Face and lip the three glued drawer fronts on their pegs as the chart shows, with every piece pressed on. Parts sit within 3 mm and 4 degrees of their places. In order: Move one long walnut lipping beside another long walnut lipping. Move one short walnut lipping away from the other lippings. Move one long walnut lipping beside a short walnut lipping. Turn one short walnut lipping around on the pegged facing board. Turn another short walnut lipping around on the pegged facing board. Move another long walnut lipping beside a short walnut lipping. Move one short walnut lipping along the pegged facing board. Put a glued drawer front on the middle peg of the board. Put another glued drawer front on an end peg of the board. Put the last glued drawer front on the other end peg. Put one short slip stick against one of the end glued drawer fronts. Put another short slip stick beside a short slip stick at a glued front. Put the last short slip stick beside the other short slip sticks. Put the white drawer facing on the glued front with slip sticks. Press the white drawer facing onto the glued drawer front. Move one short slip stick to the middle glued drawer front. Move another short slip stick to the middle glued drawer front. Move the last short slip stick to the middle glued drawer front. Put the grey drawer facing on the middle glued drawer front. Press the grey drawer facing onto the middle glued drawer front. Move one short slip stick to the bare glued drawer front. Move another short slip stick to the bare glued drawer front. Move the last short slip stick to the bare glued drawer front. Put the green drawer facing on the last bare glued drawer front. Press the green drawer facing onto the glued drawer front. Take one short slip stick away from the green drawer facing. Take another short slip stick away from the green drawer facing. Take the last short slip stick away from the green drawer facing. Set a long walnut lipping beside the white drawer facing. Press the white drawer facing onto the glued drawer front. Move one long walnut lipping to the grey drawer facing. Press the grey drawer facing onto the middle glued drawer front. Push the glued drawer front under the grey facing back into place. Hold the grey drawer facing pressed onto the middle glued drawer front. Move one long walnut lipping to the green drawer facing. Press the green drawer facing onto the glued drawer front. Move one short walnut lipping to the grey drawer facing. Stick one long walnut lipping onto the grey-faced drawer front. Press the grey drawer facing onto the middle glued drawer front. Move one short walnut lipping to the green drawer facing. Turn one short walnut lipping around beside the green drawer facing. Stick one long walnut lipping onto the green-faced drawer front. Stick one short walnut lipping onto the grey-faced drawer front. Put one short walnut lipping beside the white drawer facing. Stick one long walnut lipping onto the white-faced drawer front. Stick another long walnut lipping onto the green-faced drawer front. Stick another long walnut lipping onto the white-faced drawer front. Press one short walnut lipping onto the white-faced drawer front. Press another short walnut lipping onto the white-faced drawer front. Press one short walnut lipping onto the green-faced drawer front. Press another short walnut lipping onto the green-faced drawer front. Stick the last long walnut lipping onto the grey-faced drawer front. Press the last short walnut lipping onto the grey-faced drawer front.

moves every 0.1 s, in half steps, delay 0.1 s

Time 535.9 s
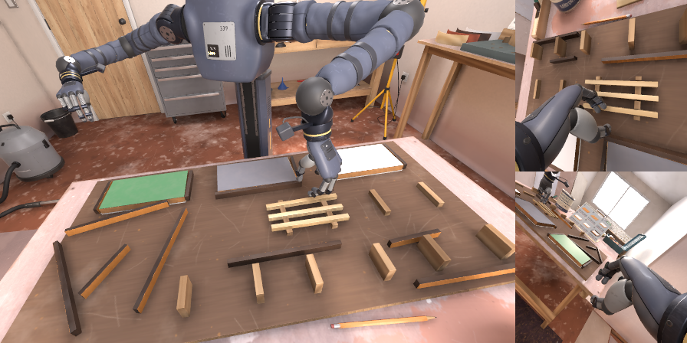C539 R348578434519590462540457419031t515524624i523570625m506570625r490541566l478540559e347547547 L525600358469590530434457562031t515476624i523430626m506431625r490460566l479461560e582523410

R500502500
hold
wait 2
R497504499501502497500
R492508497500504496500e501508497
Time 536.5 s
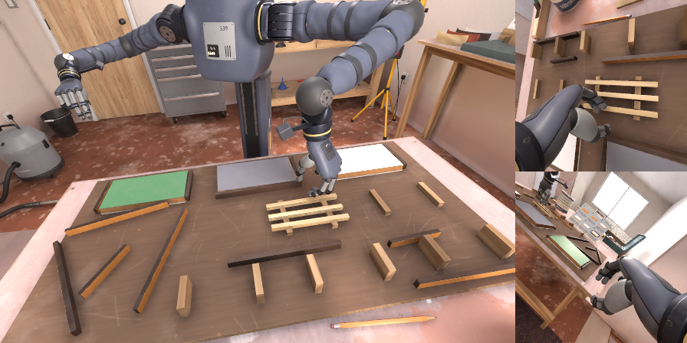C539 R348578435520590462540457419031t515524624i523570625m506570625r490541566l478540559e347547547 L525600358469590530434457562031t515476624i523430626m506431625r490460566l479461560e582523410

R491510495500506491500e503516496
R490512494501508488500e505522496
R488514490500510487500e505524493
R489518487501512484500e505528488
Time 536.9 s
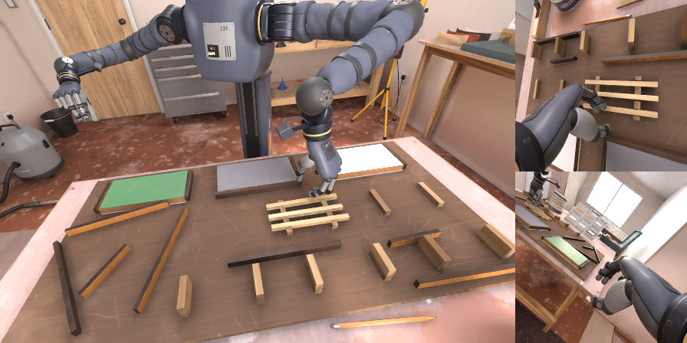C539 R346580433524589461532455417031t515524624i523570625m506570625r490541566l478540559e348551546 L525600358469590530434457562031t515476624i523430626m506431625r490460566l479461560e582523410

R489520483502512481500e506534484
R491522478501512479500e505536478
R497524470501512475500e507540472
R502526463502510472500e505542464
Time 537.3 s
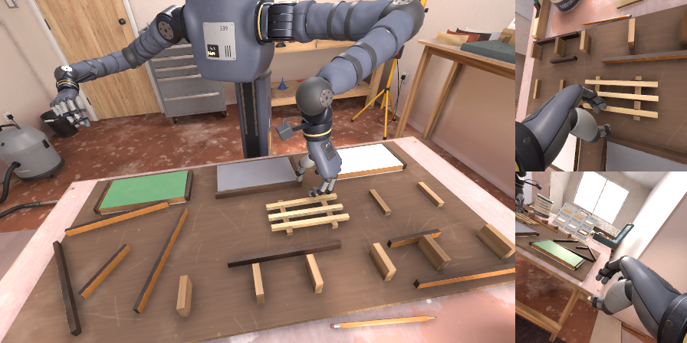C539 R344584429534585460518452414031t515524624i523570625m506570625r490541566l478540559e349558542 L525600358469590530434457562031t515476624i523430626m506431625r490460566l479461560e582523410

R507526454502508472500e506542457
R516524446502506472500e506542448
R525522437504504471500e504538440
R534520428506502471500
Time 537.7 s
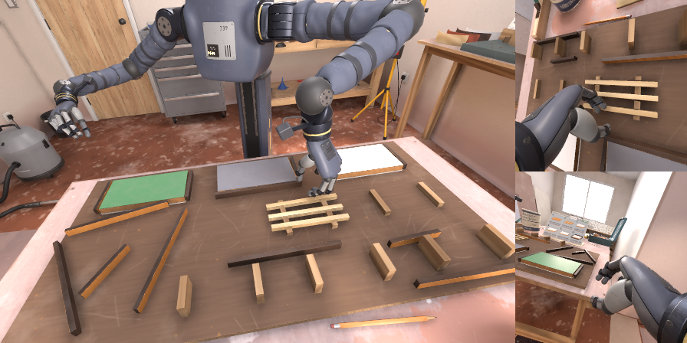C539 R347589418550577459503452412031t515524624i523570625m506570625r490541566l478540559e350568533 L525600358469590530434457562031t515476624i523430626m506431625r490460566l479461560e582523410

R541514420507500472500
R553508412507496474500
R564502407509492478500e502512408
R574498406510488484500e500500404
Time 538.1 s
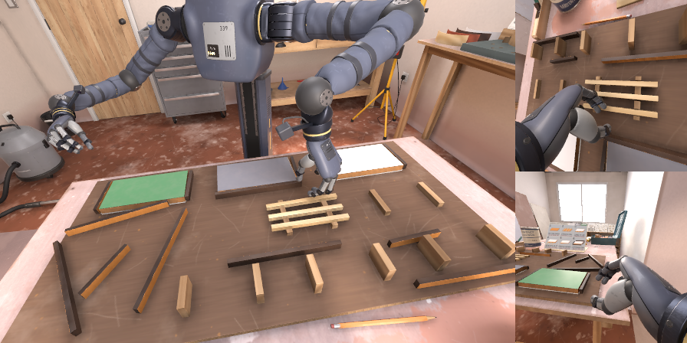C539 R358591400566567465495457410031t515524624i523570625m506570625r490541566l478540559e352575515 L525600358469590530434457562031t515476624i523430626m506431625r490460566l479461560e582523410

R581496407512486492500e504490403
R588496411512484501500e505482400
R590494416513482509500e505472402
R592494424512482516500e505462404
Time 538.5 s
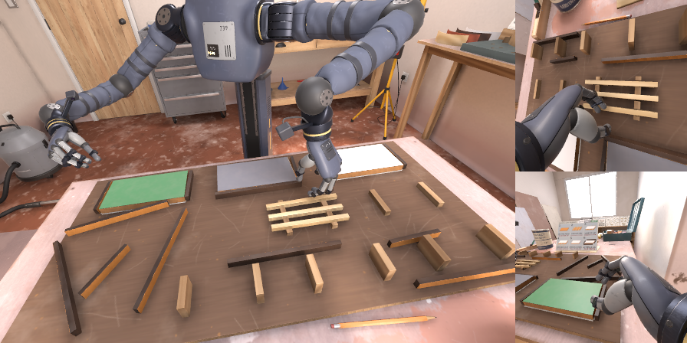C539 R379589379572567482507467406031t515524624i523570625m506570625r490541566l478540559e353573487 L525600358469590530434457562031t515476624i523430626m506431625r490460566l479461560e582523410

R587494431511484523500e507452410
R577494438510484529500e509444413
R567492445509486533500e512438419
R554492451509488536500e513434427
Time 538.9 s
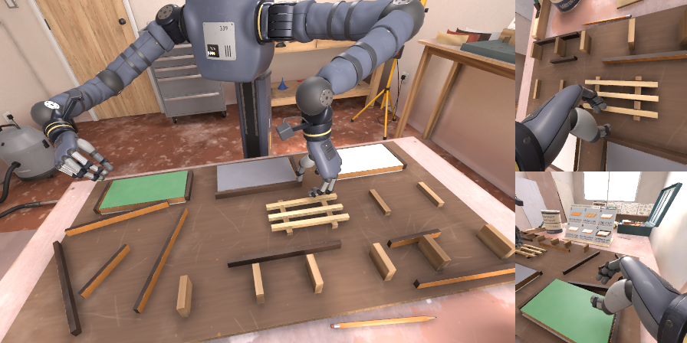C539 R395588367560580495522477405031t515524624i523570625m506570625r490541566l478540559e355565472 L525600358469590530434457562031t515476624i523430626m506431625r490460566l479461560e582523410

R542490457504490536500e513432436
R530488461502492537500e515432444
R518484464502496537500e517432447
R508482467501498535500e518436455
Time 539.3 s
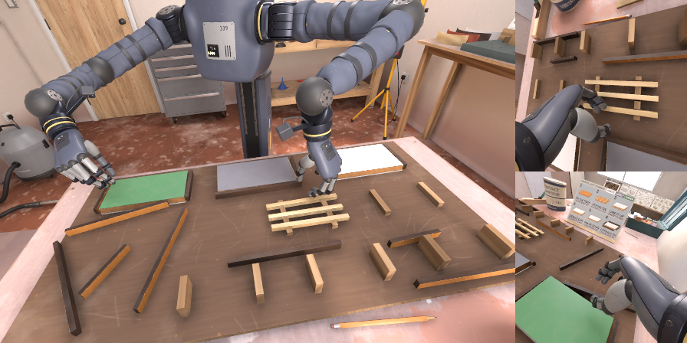C539 R402586358537593502534489407031t515524624i523570625m506570625r490541566l478540559e359551458 L525600358469590530434457562031t515476624i523430626m506431625r490460566l479461560e582523410

R501480470498498532500e516442465
R497480475497498530500e515442471
R491480478498500528500e515446475
R490480480498502523500e514456482
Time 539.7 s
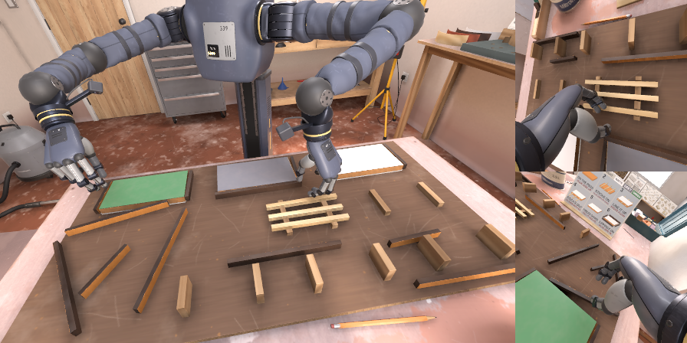C539 R401582351514599502537497407031t515524624i523570625m506570625r490541566l478540559e363538450 L525600358469590530434457562031t515476624i523430626m506431625r490460566l479461560e582523410

R493484486498502519500e513468485
R493488490498502514500e507474492
R495494494e505482493
R496496497499500503500
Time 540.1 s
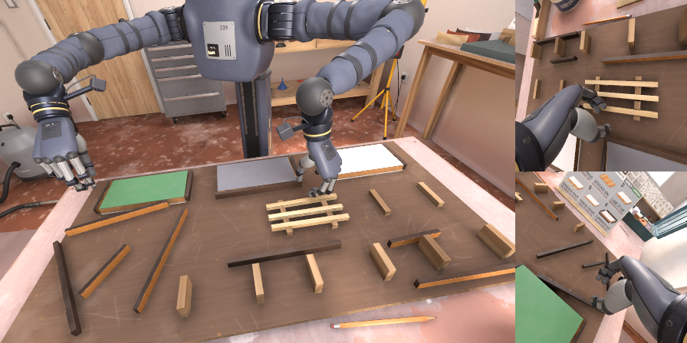C539 R399578348501600500536500407031t515524624i523570625m506570625r490541566l478540559e366530446 L525600358469590530434457562031t515476624i523430626m506431625r490460566l479461560e582522410

R499500498
hold
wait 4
R499500503
hold
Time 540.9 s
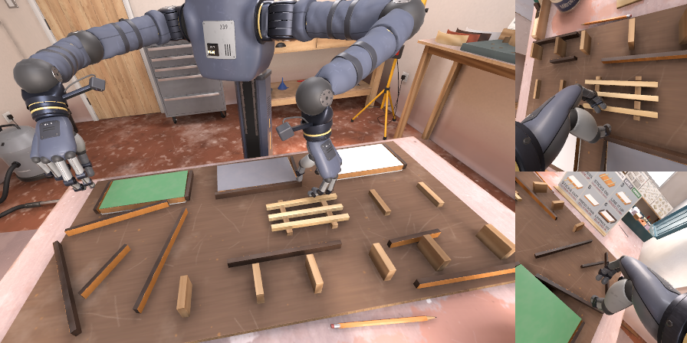C539 R399578348500600500536500407031t515524624i523570625m506570625r490541566l478540559e366530446 L525600358469590530434457562031t515476624i523430626m506431625r490460566l479461560e582522410

hold
hold
R500522500497500499500t500504500i500495500m500495500
R499546503493500499500
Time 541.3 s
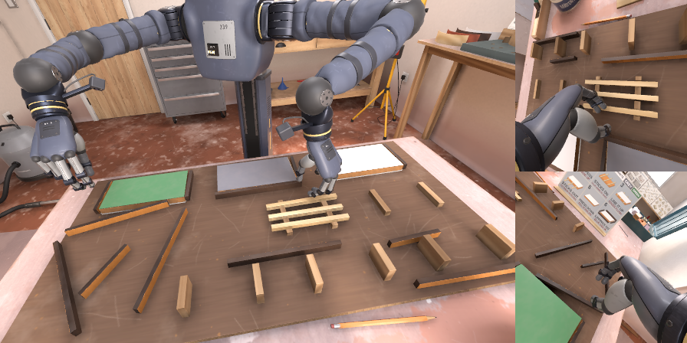C539 R399578348500600500536499407031t515524624i523570625m506570625r490541566l478540559e365530446 L525600358469590530434457562031t515476624i523430626m506431625r490460566l479461560e582522410

R499568503489500496500t500504500
R499580503488500495500t500503499
R499586503488500495500t500509498i500495499m500496499r500500498l500500499e492544515
R498580501488500497500t500501500i500499500m500499500r500499500l500499500
